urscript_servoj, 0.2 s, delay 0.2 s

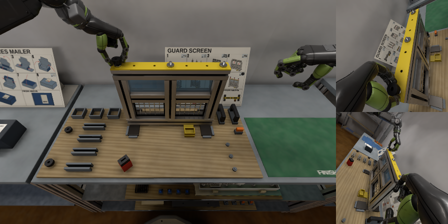R joints 78 75 -61 85 135 -77 -60, 463 -341 343, 12 32 -94, 33 88 35, 25, tips 16 19 106, 17 75 108, 6 44 74, -10 40 66, -22 39 59. L joints 109 43 -95 80 110 -65 -14, 570 170 354, 0 1 -100, -63 77 1, 25, tips 15 -26 124, 24 -65 125, 6 -67 125, -10 -42 56, -22 -42 51. Torso joints 459. Base. Head 0 49. Camera 102 -1 626, 66 0 -75, 0 -100 0
servoj([1.3689, 1.3173, -1.0720, 1.4901, 2.3505, -1.3379, -1.0395]) # right
rq_move(189) # right
set_thumb([0.016, 0.019, 0.106]) # right
set_index([0.017, 0.075, 0.108]) # right
set_middle([0.006, 0.044, 0.074]) # right
set_ring([-0.010, 0.040, 0.066]) # right
set_little([-0.022, 0.039, 0.059]) # right
servoj([1.8956, 0.7478, -1.6495, 1.3991, 1.9240, -1.1286, -0.2435]) # left
rq_move(189) # left
set_thumb([0.015, -0.026, 0.124]) # left
set_index([0.024, -0.065, 0.125]) # left
set_middle([0.006, -0.067, 0.125]) # left
set_ring([-0.010, -0.042, 0.056]) # left
set_little([-0.022, -0.042, 0.051]) # left
set_torso([0.459])
set_base([0.000, 0.000, 0.0000])
set_head([-0.0005, 0.8493])

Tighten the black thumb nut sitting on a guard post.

servoj([1.3685, 1.3181, -1.0720, 1.4914, 2.3510, -1.3374, -1.0402]) # right
set_thumb([0.016, 0.019, 0.107]) # right
set_middle([0.006, 0.044, 0.073]) # right
set_ring([-0.010, 0.040, 0.065]) # right
set_little([-0.021, 0.039, 0.059]) # right
servoj([1.7577, 0.5036, -1.4475, 0.8573, 2.1772, -1.6357, -1.2011]) # left
rq_move(229) # left
set_thumb([0.014, -0.037, 0.122]) # left
set_index([0.023, -0.060, 0.123]) # left
set_middle([0.006, -0.062, 0.123]) # left
set_little([-0.021, -0.041, 0.051]) # left
set_base([0.000, 0.000, 0.0003])
set_head([-0.0007, 0.8483])
